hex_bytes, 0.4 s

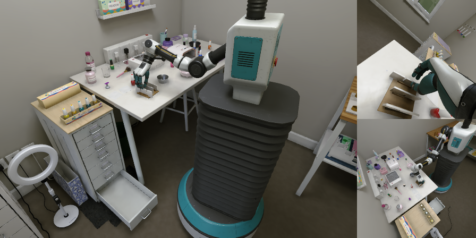R -208 652 1142, -5 100 -8, -60 -9 -79, 13, tips 15 33 125, 23 61 125, 7 60 126, -10 40 66, -21 39 60. Base. Camera 1456, 1 62 78, 100 -1 0

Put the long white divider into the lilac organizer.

7FE7ED8B5800800800DEE800800800800800800800800800800800800800800800800800800
